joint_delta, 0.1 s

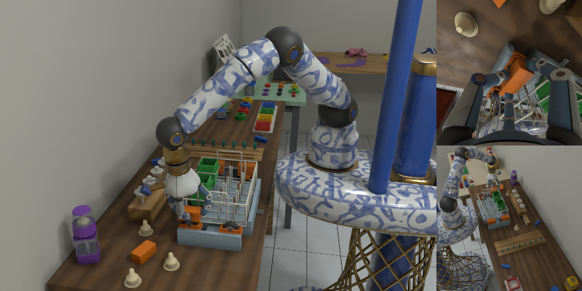R joints -57 45 -18 85 9 61 126, 419 338 89, -6 -17 -98, 5 -99 17, 42, tips 0 -7 145, 36 21 146, -34 19 146. Torso joints 583. Base. Camera 121 1182 686, 23 -88 -41, -97 -24 -1

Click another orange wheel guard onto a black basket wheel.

R501506501500501495500485t500512494i461487483m538487483
